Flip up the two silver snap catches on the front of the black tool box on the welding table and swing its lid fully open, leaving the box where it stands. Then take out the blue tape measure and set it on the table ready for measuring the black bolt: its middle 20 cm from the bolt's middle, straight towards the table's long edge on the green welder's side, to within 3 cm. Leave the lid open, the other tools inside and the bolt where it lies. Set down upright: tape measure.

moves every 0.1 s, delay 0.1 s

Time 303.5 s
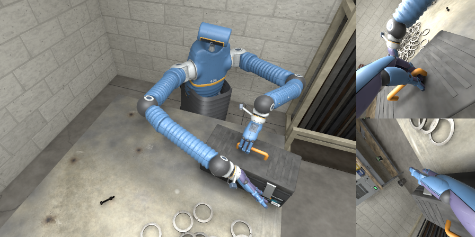C546 R597707347596477485520596480055t578601599i537664607m506677611r478667606e459690451 L582719406500600501550499587006t513470644i523448641m506450641r490437637e677700510

R496479499496504497500
R497475499497503497500r498489512
R500475500498502497500r494491510e499502500
R502476501r492493508e500507498
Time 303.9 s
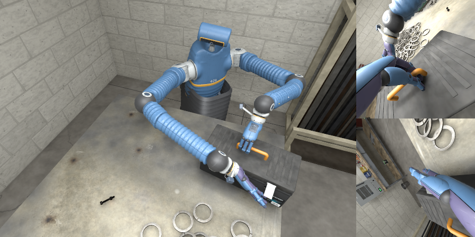C546 R593699346595476482518594473055t578601599i537664607m506677611r487662613e456685453 L582719406500600501550499587006t513470644i523448641m506450641r490437637e678700510

R501485502501501497500r490497504e499508498
R497489502r495496504e496506500
R495493505r495494506e495505500
R493495507r496494506e492507501
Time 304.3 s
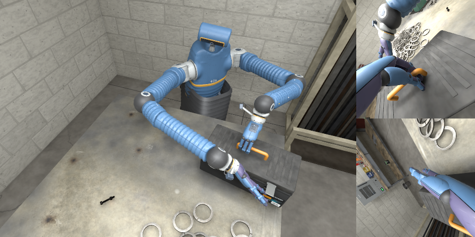C546 R592694346595475481520594472055t578601599i537664607m506677611r477665610e455685454 L582719406500600501550499587006t514470644i523448641m506450641r490437637e677700510

R487499511r497495505e485508504
R478504514r499499501e476509508
R469505518501499498500r501504495e468511512
R463505522500498498500r501506493e462516515
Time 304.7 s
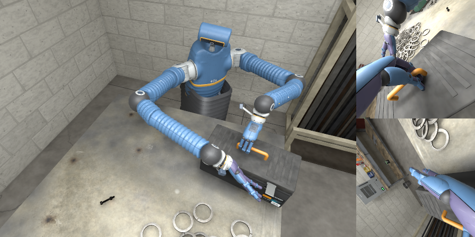C546 R585695351594473481521594473055t578601599i537664607m506677611r473660614e447686457 L582719406500600501550499587005t514469644i523448641m506450641r490437637e677700510

R459507524500498498500r501505494e459519518 L501524501
R458506525500498497500r501503497
R458507526500498497500
R457507526499498497500 L502524501
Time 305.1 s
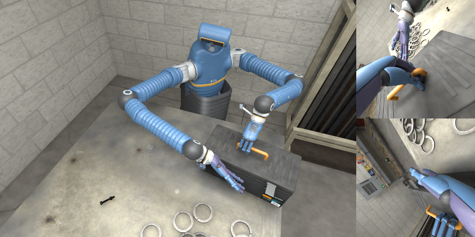C546 R567697362594470483525593474055t578601599i537664607m506677611r475667607e430692465 L582719406500600501550499587006t513470644i523448641m506450641r490437637e677700510

R457507526499498497500
R457508526500497497500
R459507526500497497500
R461507526500497497500
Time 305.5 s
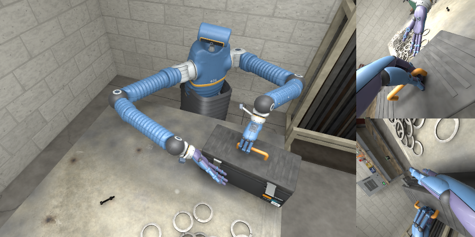C546 R548701373593465485530592474055t578601599i537664607m506677611r475667607e412701477 L582719406500600501550499587006t513470644i523448641m506450641r490437637e677700510

R465508525501497497500
R470509524502497498500
R478508521502496498500
R485506517501496499500e489506514
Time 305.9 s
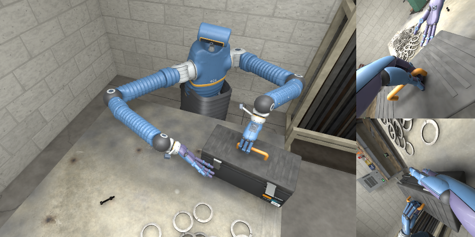C546 R535704382592462488534591477055t578601599i537664607m506677611r475667607e400709489 L582719406500600501550499587006t513470644i523448641m506450641r490437637e678700510

R492505512501497499500e494502508
R497502507501498499500
R500502503
hold
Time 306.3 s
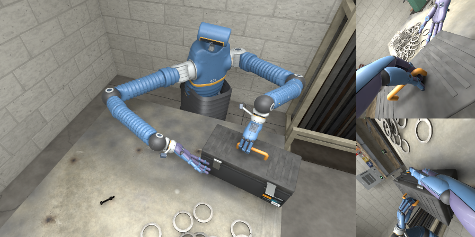C546 R530707388591460491537591480055t578601599i537664607m506677611r475667607e396711494 L582719406500600501550499587006t513470644i523448641m506450641r490437637e678700510

hold
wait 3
R502500499
hold
hold
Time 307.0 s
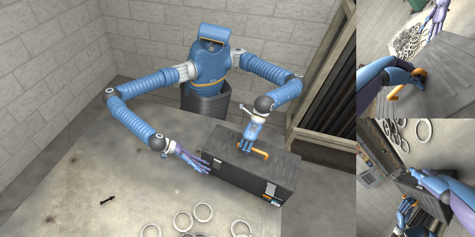C546 R530707388591460491537591480055t578601599i537664607m506677611r475667607e396711494 L582719406500600501550499587006t513470644i523448641m506450641r490437637e677700510

hold
R504500502501499500500
R507500504501498500500
R510500504
R510499503
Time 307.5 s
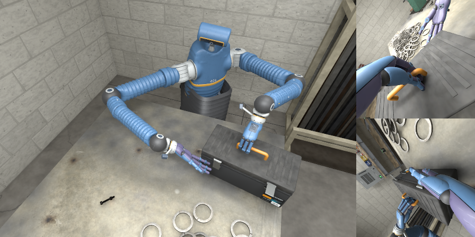C546 R532707389591460492538591482055t578601599i537664607m506677611r475667607e397710493 L582719406500600501550499587006t513470644i523448641m506450641r490437637e678700510

R511499500
R513499498r497499501
R515499495
R515499494r495498502
